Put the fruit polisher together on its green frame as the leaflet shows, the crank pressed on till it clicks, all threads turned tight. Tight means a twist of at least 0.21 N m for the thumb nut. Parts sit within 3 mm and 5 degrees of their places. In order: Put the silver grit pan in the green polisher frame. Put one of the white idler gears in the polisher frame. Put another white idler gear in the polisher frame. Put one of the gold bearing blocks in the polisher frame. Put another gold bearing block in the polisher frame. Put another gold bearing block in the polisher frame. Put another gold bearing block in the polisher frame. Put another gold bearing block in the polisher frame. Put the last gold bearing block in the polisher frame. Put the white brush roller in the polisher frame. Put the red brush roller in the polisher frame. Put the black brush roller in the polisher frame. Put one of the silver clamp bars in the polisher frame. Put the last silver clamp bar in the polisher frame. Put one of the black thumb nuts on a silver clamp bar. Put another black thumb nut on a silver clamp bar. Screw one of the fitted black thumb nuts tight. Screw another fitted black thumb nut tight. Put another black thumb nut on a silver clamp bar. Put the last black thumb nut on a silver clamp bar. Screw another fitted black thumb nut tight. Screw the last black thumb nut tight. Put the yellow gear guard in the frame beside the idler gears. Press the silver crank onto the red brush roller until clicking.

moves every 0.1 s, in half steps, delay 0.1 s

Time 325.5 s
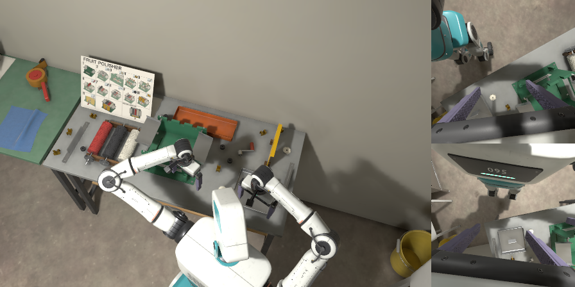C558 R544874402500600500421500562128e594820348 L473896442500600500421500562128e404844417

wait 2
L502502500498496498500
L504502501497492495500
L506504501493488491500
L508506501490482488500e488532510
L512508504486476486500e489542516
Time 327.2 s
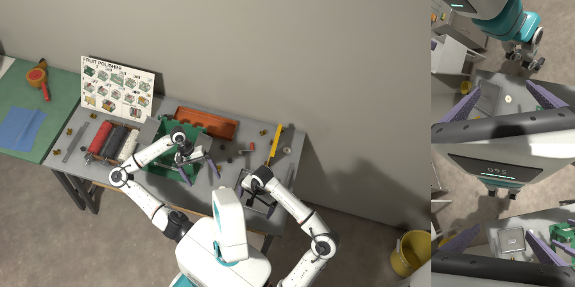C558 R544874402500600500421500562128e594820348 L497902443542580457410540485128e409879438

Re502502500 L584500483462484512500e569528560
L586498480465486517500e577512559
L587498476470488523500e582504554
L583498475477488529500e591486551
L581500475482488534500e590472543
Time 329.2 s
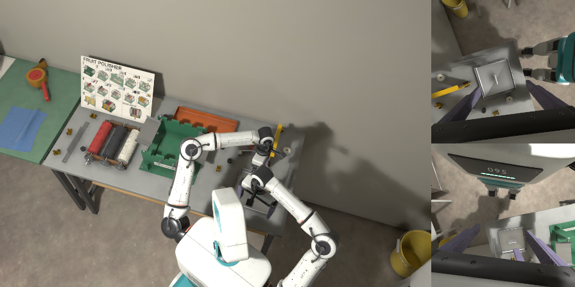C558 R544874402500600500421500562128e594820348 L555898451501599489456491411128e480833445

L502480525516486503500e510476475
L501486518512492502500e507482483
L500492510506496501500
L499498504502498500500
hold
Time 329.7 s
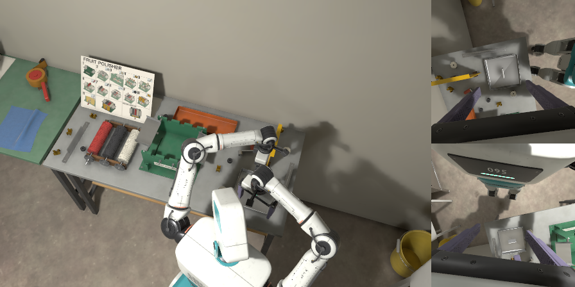C558 R544874402500600500421500562128e594820348 L555894456500600500465500406128e482827439

L500500500
hold
R504502499 L500504500
R531512497500508500500 L500534500e495518517
R562522492500514500500 L502568500e495532530
R583530487500520500500 L502594500e497534528
R594534483500522500500 L502604500500500500460
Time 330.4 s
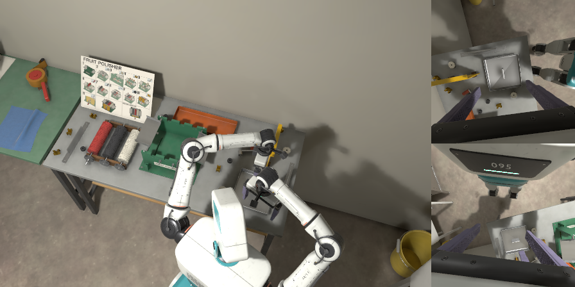C558 R550877402500600500425500566128e599822345 L555901457500600500465500406128e482830442

R597536477500522500500 L500608498500500500460e503544529
R598538474498524500500 L500606500500500498460e505552533
R596538469498524498500 L500594500
R595536465500524498500e547524439 L500580500500500498460
R594536461500524500500e541526434 L500564500500500500460
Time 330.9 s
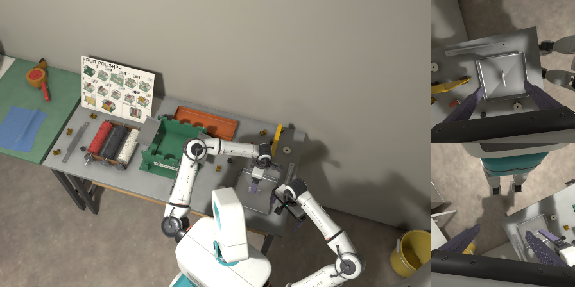C558 R577887395500600500441500581128e615829331 L555929457500600500465500406105e483842450

R590536458500524500500e539532435 L502548500500500500460e506528511
R589536454498524498500e535536435 L502526500500500500462e500520510
R587536450498524498500e531538434
R584536447500522500500e526540431
R582536443500522500500e522542431
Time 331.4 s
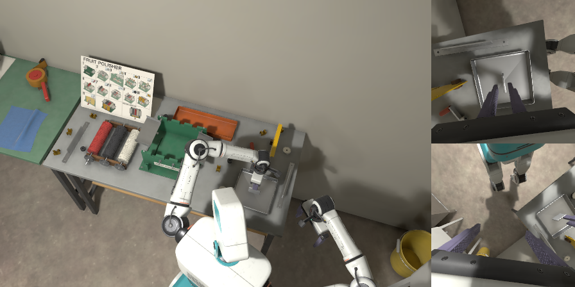C558 R602897383500600500461500592128e626839313 L555940457500600500465500406028e485847452

R581534440498522498500e515542432
R577534440498522498500e511542435
R566530446498520500500
R555526450498516500500
R543520458498512498500
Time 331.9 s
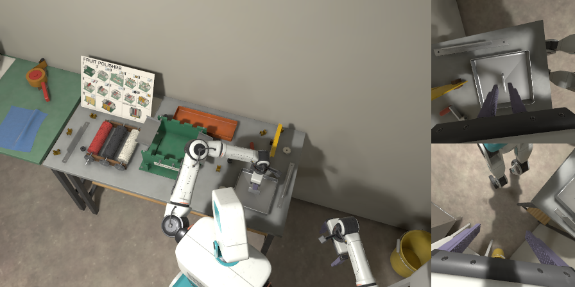C558 R624907366499600500482500598128e631853291 L555940456500600500465500406028e485847452

R531514471500510498500
R517508485
hold
hold
hold
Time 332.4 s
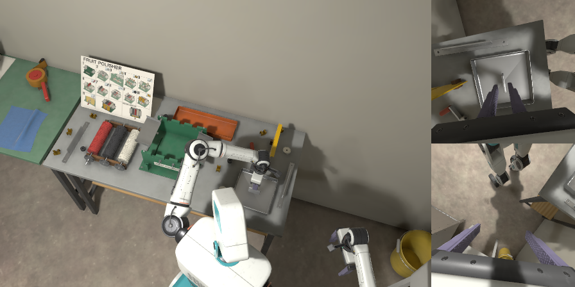C558 R630910361500600500488500599128e630856287 L555940456500600500465500406028e485847452

hold
L496524499
L494546497500498500500
L496554497e506532511
L500550500e502540514
